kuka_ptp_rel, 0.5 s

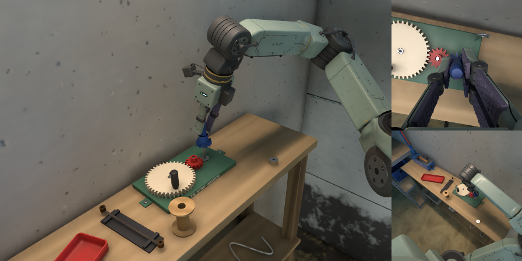R joints 39 114 -62 114 -75 98 70, 639 173 120, 32 5 -94, 19 -98 1, 15. Torso joints 533. Camera 121 677 552, 62 -58 -53, -71 -71 -6

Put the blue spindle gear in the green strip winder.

PTP_REL {A1 0.25, A2 -0.72, A3 -1.02, A4 1.33, A5 -0.87, A6 -0.97, A7 0.58}
GRIP(1.5)
